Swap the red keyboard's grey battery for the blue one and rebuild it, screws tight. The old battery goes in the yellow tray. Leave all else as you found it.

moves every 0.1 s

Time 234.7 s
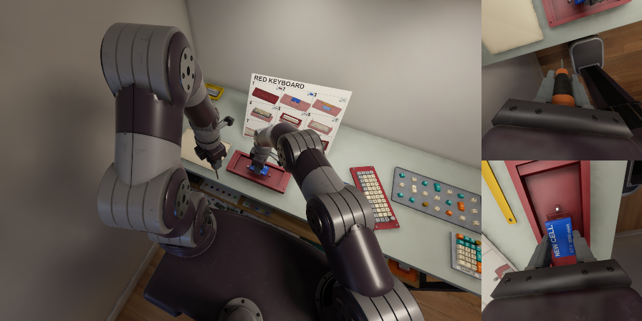C560 R525714368500600500459500409043e540606321 L483663344500600500566500424030e479544311 E524560

hold
hold
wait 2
R501499499
hold
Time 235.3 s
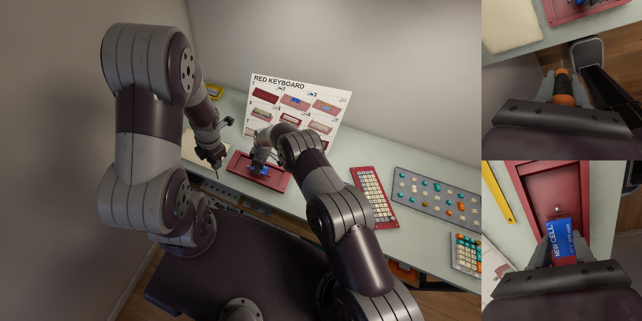C560 R525714367500600500459500409043e540606321 L483663344500600500566500424030e479544311 E524560

hold
R500505499
R500512499499501500500
R501512499
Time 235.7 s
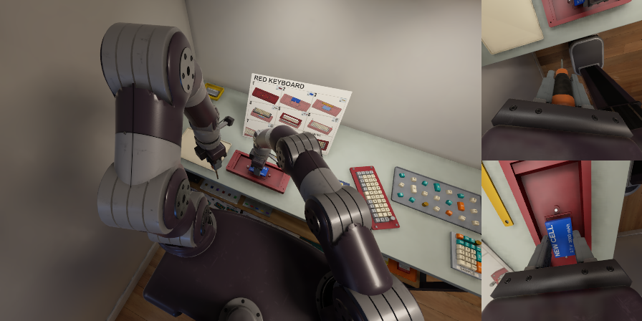C560 R525717367500600499459499409043e540609321 L483663344500600500566500424030e479544311 E524560

R501509499
R500508498
R500508498
R501505499
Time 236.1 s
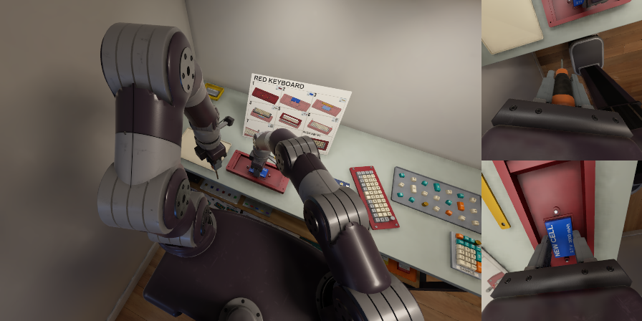C560 R525720368500600500458500409043e540613322 L483663344500600500566500424030e479544312 E524560

hold
hold
R500500498
R500494498
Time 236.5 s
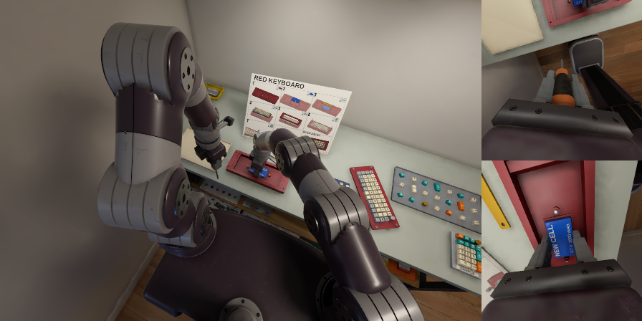C560 R525720368500600500458500409043e540613321 L483663344500600500566500424030e479544312 E524560

R501487499
R501483499
R500487497
R500492498
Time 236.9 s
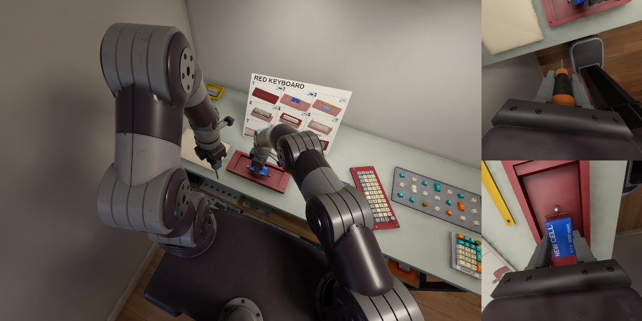C560 R525714367500600500459499409043e540607321 L483663344500600500566500424030e479544311 E524560

R501495499
R501497499
R500498499
hold
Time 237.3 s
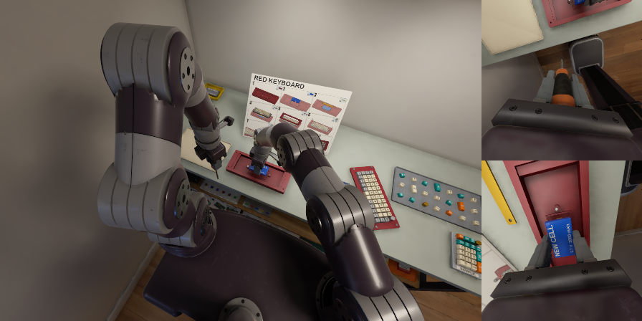C560 R525714367500600499459499409043e540607321 L483663344500600500566500424030e479544311 E524560

hold
hold
hold
R501506499
R501512498501499499500
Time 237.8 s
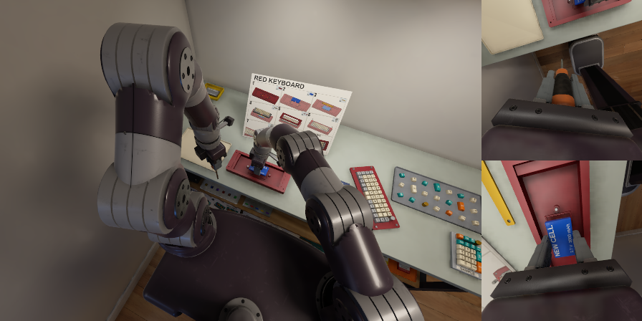C560 R525716367500600499459499409043e540608321 L483663344500600500566500424030e479544311 E524560

R500512498
R500509498
R500508500
R501507499
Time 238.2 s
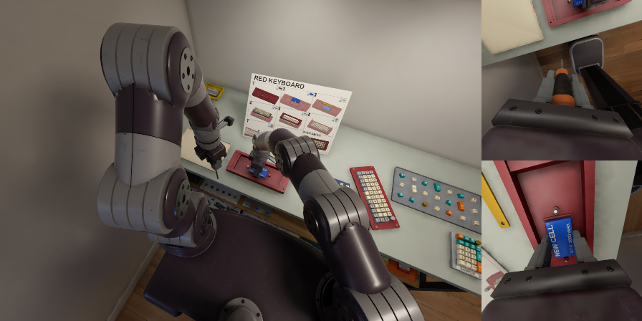C560 R525720368500600500460500409043e540612321 L483663344500600500566500424030e479544311 E524560

R501505499
hold
R501504498500500499500
hold
hold
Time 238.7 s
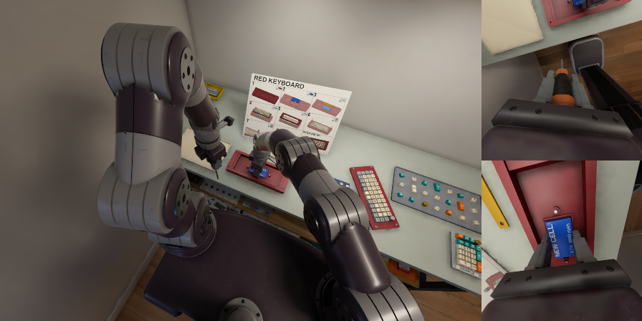C560 R525720368499600500460500409043e540613322 L483663344500600500566500424030e479544312 E524560

R501498498
R501492498
R500486499
R501484498
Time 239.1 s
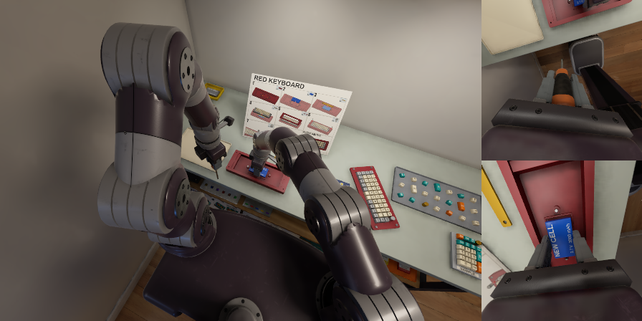C560 R525717367500600500459500409043e540610321 L483663344500600500566500424030e479544311 E524560

R501487498
R501491498
R500495499
R500497499
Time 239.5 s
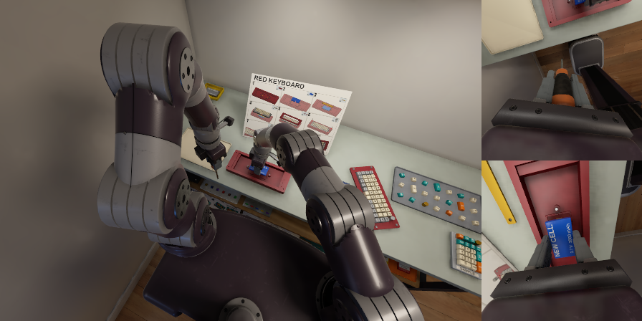C560 R525714367500600500459500409043e540606321 L483663344500600500566500424030e479544311 E524560

hold
hold
hold
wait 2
R501505499
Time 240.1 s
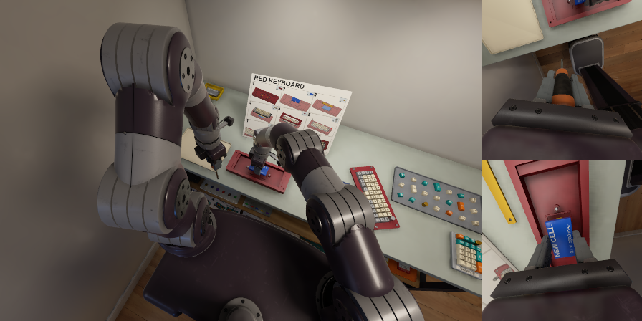C560 R525713367500600500459500409043e540606321 L483663344500600500566500424030e479544311 E524560

R501510498
R501510498
R501508499
R501505499
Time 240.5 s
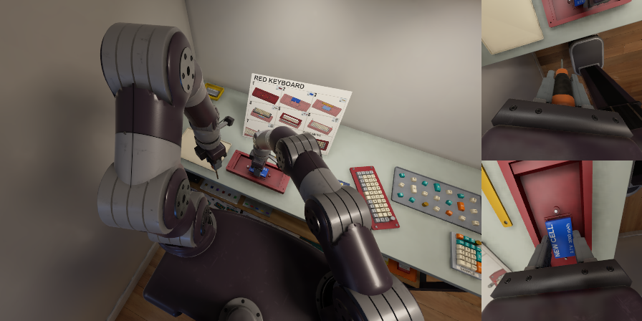C560 R525718367500600500459500409043e540610321 L483663344500600500566500424030e479544311 E524560

R500501499
hold
hold
R501499499
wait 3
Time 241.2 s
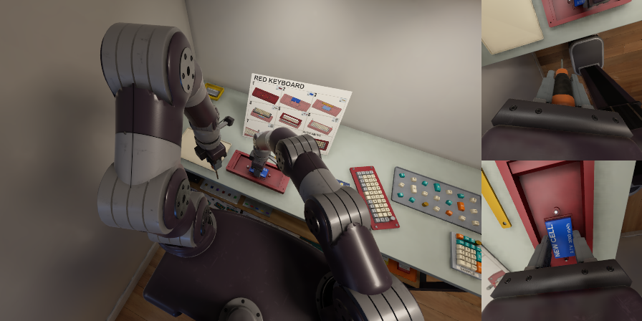C560 R525719367500600500459500409043e540611321 L483663344500600500566500424030e479544311 E524560

R500501499
R500502499
R500502498
R501502499
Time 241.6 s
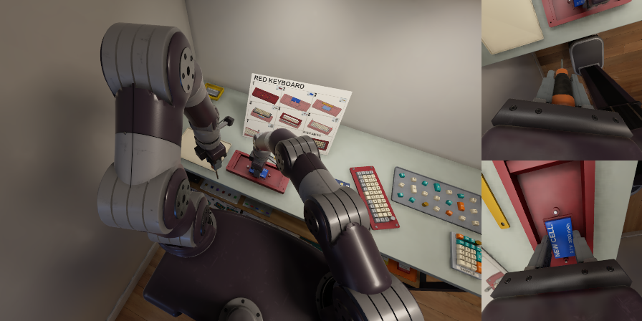C560 R525720367500600500459500409043e540612321 L483663344500600500566500424030e479544311 E524560

R501502499
R500501499
R500502499
hold
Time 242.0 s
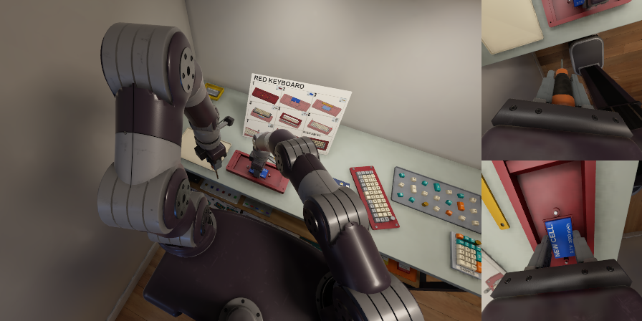C560 R525720367501600500459500409043e540613321 L483663344500600500566500424030e479544312 E524560

R500503499
hold
hold
R500502499500500500500
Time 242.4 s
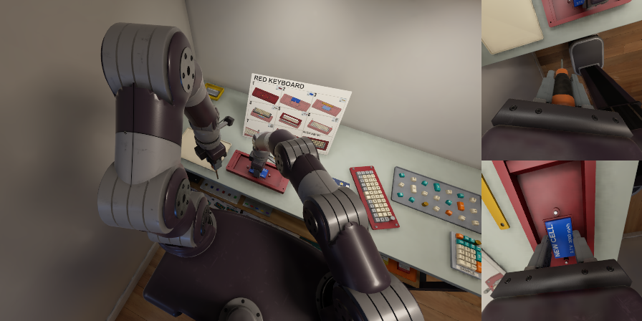C560 R525720368501600500459500409043e540614321 L483663344500600500566500424030e479544312 E524560

hold
R500502499500500499500
R500502499500500499500
hold
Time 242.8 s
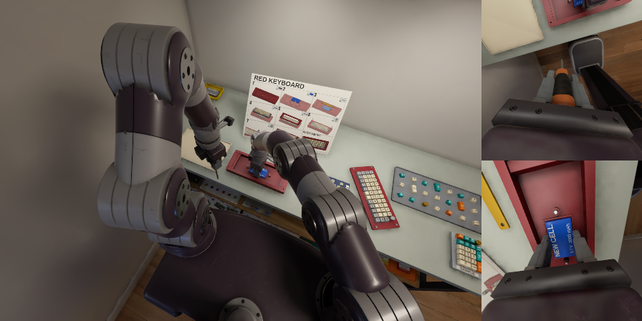C560 R525721368504600499459500409043e539615321 L483663344500600500566500424030e479544312 E524560

hold
R501501498500500500500
R501500498
hold
R501500498500500500513
hold
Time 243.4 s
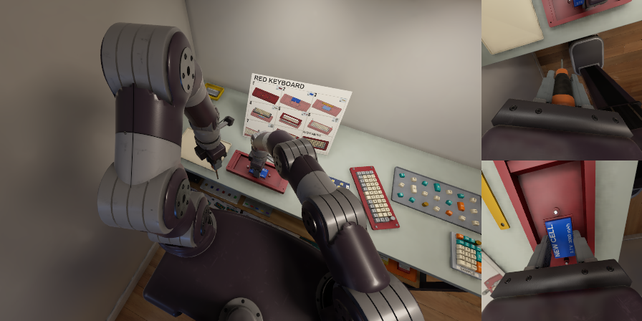C560 R525721367504600498459500409056e539615321 L483663344500600500566500424030e480544311 E524560

hold
R500499499
hold
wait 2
R500493499
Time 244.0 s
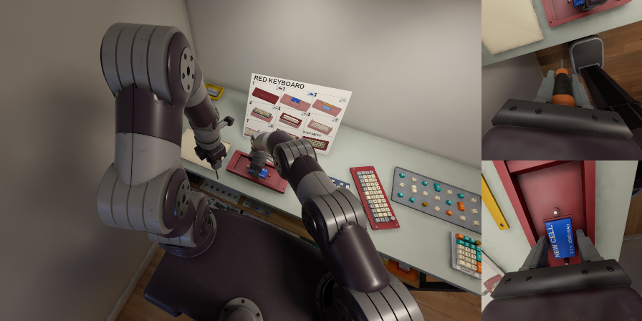C560 R525721367504600498459500409056e539615321 L483663344500600500566500424030e479544311 E524560

R500485499
R501475499
R504469499500500500478
R516470504500500501500
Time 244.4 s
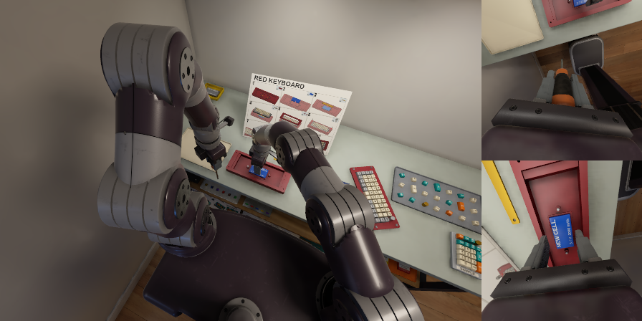C560 R527710368503600499459500409036e539605321 L483663344500600500566500424030e480544311 E524560

R529476509
R541486513500500501500
R547494515
R549498515501500501500
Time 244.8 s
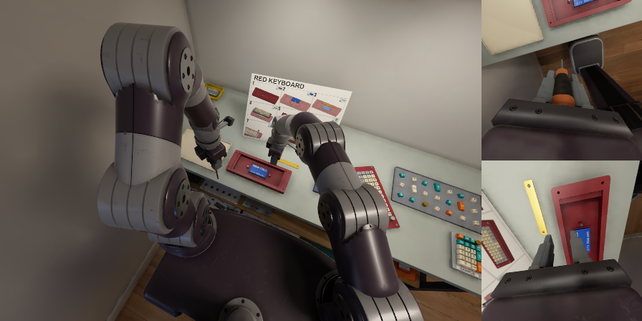C560 R545705375501600499459500409034e550601323 L483663344500600500566500424030e479544311 E524560

R546499515501500501500
R537503511501500501500
R526507507
R513506504
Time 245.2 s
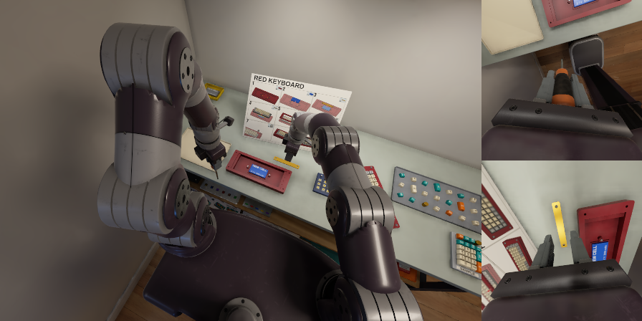C560 R559707379500600500459500409034e560606325 L482663344500600500566500424030e479544311 E524560

R503504500
R500502499
hold
hold
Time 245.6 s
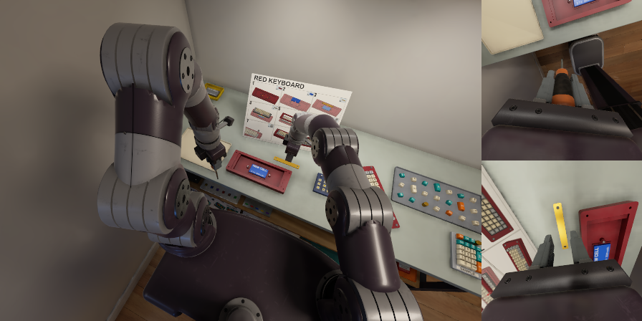C560 R559708380500600500459500409034e561608325 L483663344500600500566500424030e479544311 E524560

R500510499500501500500
R499521500
R498525500
R498523499
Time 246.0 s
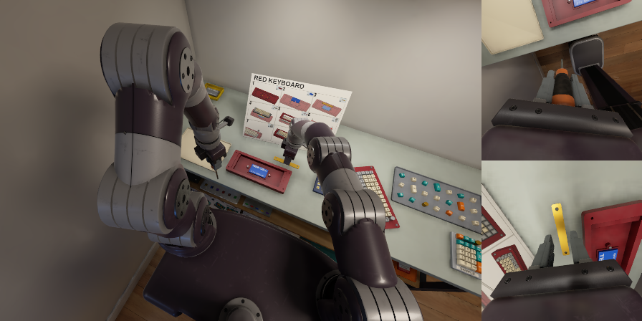C560 R558717380500600499459500409034e561616325 L482663344500600500566500424030e479544311 E524560

R499520499501501500500
R500516499
R500509499
hold
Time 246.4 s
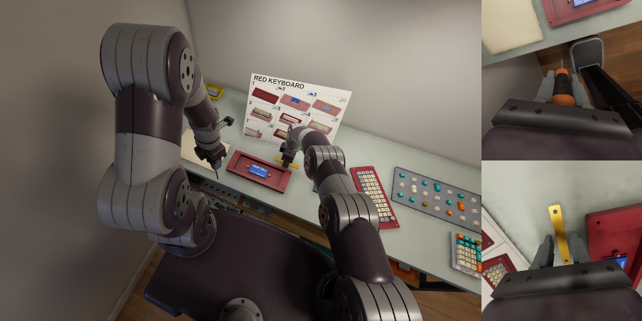C560 R558723380500600500458500409034e560625324 L482663344500600500566500424030e479544311 E524560

R500500499
R500500499500500500466
hold
hold
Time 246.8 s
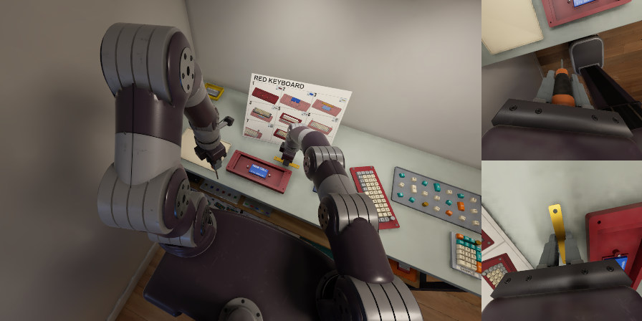C560 R558723380500600500458500409017e560625324 L482663344500600500566500424030e479544311 E524560

R501499498
hold
hold
hold
R500490498
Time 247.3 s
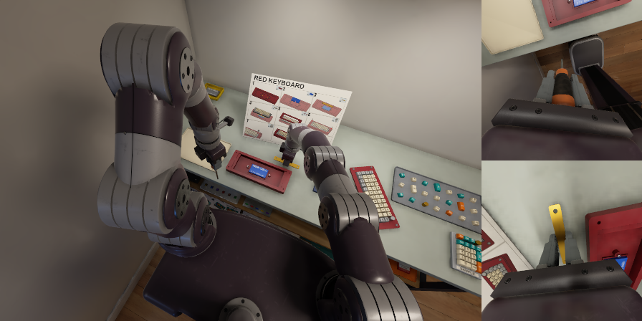C560 R558723380500600500458500409017e560625324 L482663344500600500566500424030e479544311 E524560

R499479498
R493467497
R483463493
R465471488
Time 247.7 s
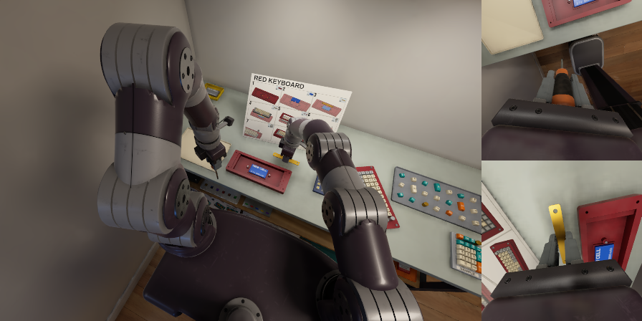C560 R554711379500600501458501409017e558610324 L482663344500600500566500424030e479544311 E524560

R449484483
R442490481
R443493481500499501500
R455504484
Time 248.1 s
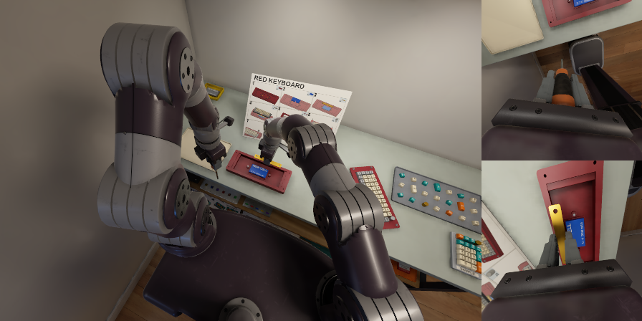C560 R531706371501600500458501409017e544601322 L483663344500600500566500424030e479544311 E524560

R470514489
R485513494
R495507498500500500500
R499503499
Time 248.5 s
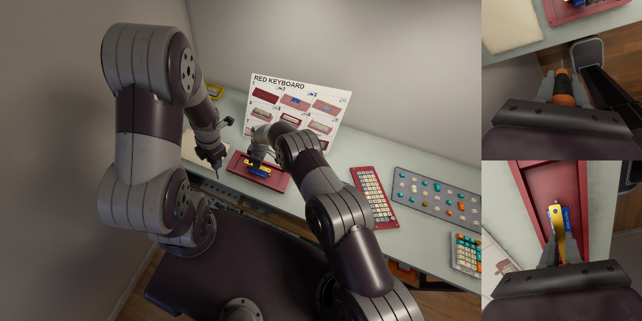C560 R523711369500600500458500409017e539606320 L483663344500600500565500424030e479544311 E524560

R500501499
hold
hold
hold
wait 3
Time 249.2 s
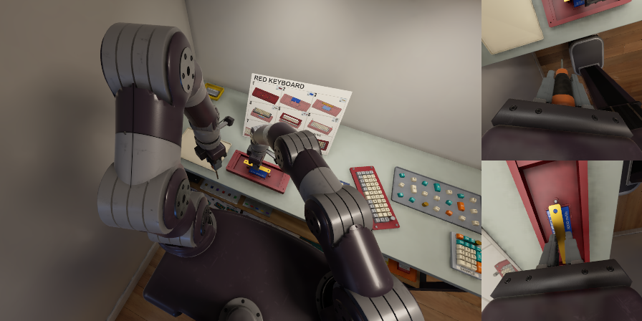C560 R523712369500600500458500409017e539607321 L483663344500600500566500424030e479544311 E524560

hold
R504505496
R508511494500499501500
R507511495
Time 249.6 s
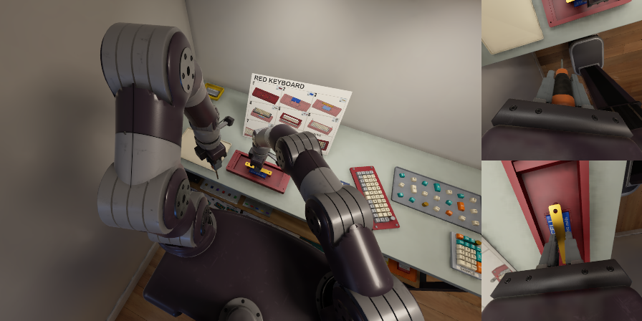C560 R525715367500600500459499409017e540608321 L483663344500600500566500424030e479544311 E524560

R504509498
R501505498
R500502498
hold
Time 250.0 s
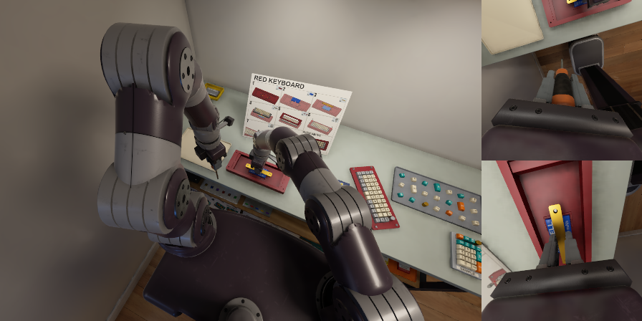C560 R525718367500600500459500409017e540610321 L483663344500600500566500424030e479544311 E524560

R501499499
hold
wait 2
R500500499
hold
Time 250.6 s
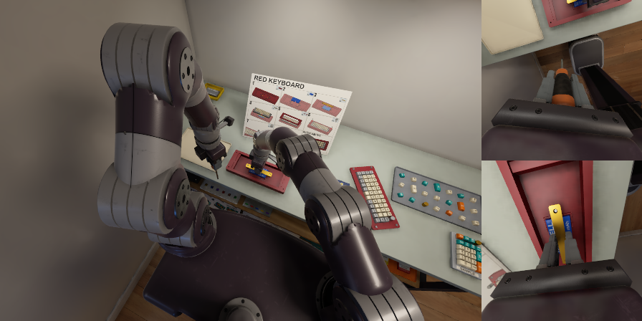C560 R525718367500600500459499409017e540611321 L483663344500600500566500424030e479544311 E524560

R501501499
R501502499
R501502499
R500502499
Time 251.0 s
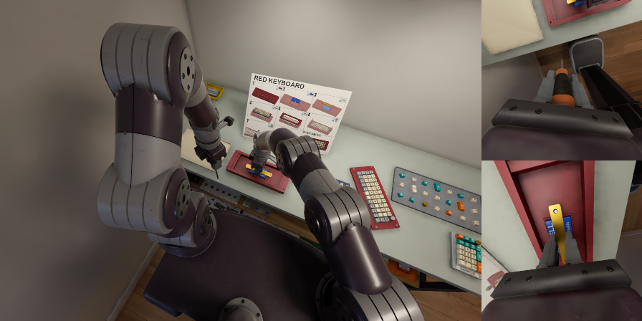C560 R525719367499600500459500409017e540612321 L483663344500600500566500424030e479544311 E524560

hold
R500501499
hold
hold
R501500499
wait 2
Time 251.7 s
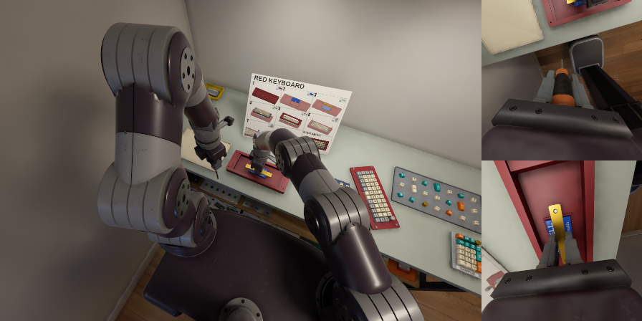C560 R525719368500600500459499409017e540613321 L483663344500600500566500424030e480544312 E524560

R501500499501500500515
hold
hold
hold
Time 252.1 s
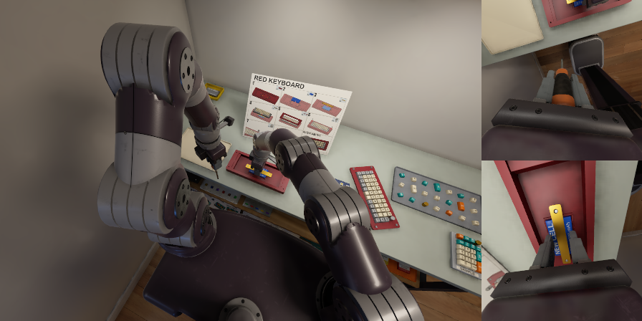C560 R525719368500600500459500409032e540612321 L483663344500600500566500424030e479544311 E524560

hold
hold
R500491498
R501481498500500500540
R504470498500501500540
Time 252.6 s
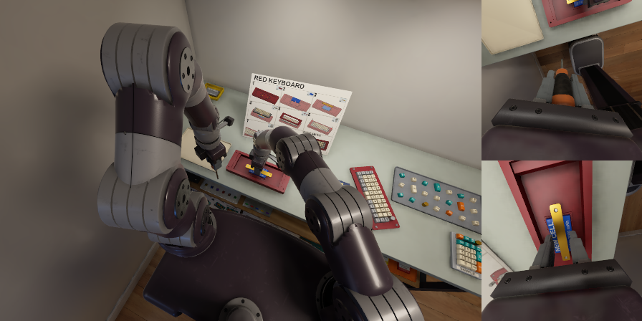C560 R525716367500600500459500409040e540608321 L483663344500600500566500424030e479544311 E524560

R512464495500503500540
R530473489500507500517
R548487483499511500500
R557495480499514500500
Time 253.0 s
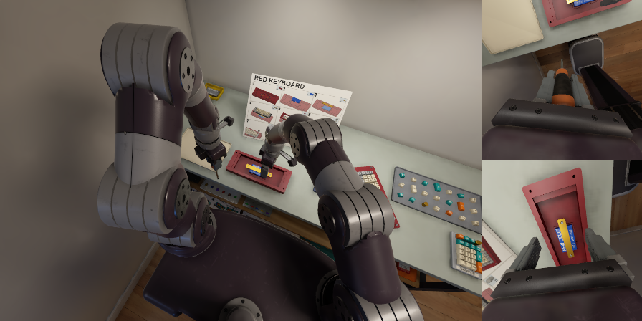C560 R538705364500600501450500413088e548594320 L483663344500600500566500424030e480544311 E524560

R559497479499514500500
R559497479500514500500
R559497479500515499500
R559498478499515499500
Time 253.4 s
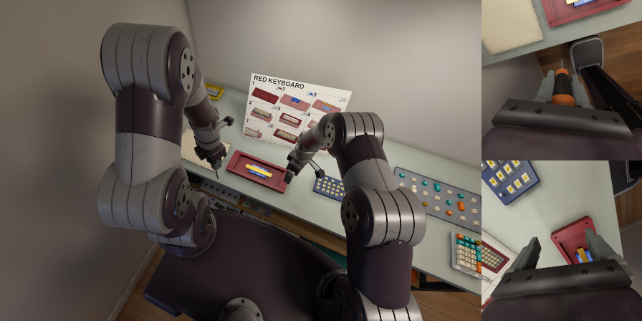C560 R563704356499600501432500426088e564587319 L482663344500600500566500424030e479544311 E524560

R559498479499514499500
R560498479500514499500
R560498479500514499500
R559498479500514499500
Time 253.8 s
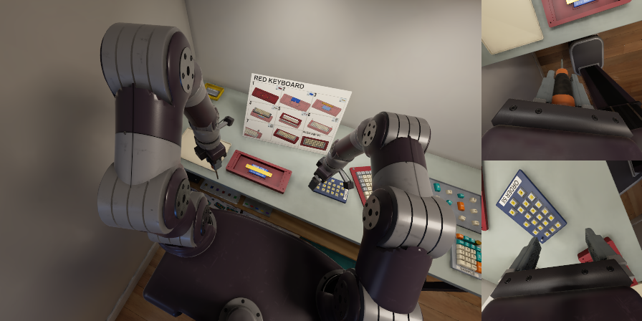C560 R589704347499600500418500443088e581585315 L482663344500600500566500424030e479544311 E524560

R559498480500515499500
R559498480499515499500
R559498480499514499500
R559498480500514499500
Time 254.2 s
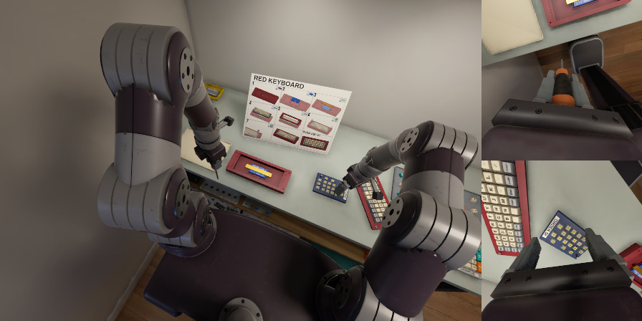C560 R615703340499600500408500462088e598586308 L482663344500600500566500424030e479544311 E524560

R559498479500514499500
R558498480500514499500
R556499481500514499500
R546503484500511499500
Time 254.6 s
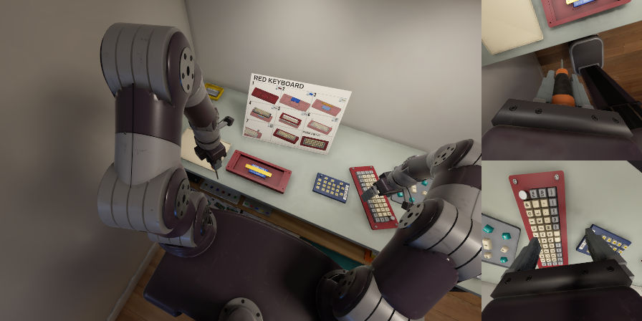C560 R640702332499600501402499482088e613589300 L482663344500600500566500424030e479544312 E524560

R533507488499508499500
R518506494
R506504498500502499500
hold
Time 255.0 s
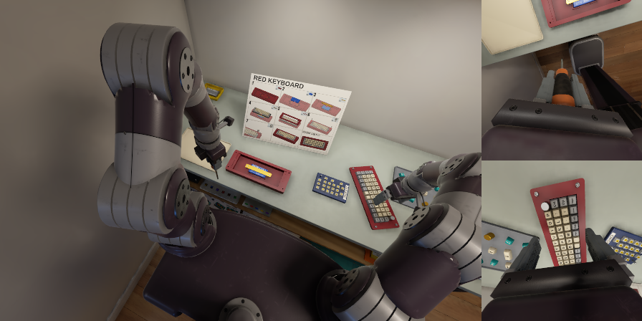C560 R650705329500600500401500490088e617595298 L482663344500600500566500424030e478544312 E524560

R499500499
hold
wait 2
R499499500
hold
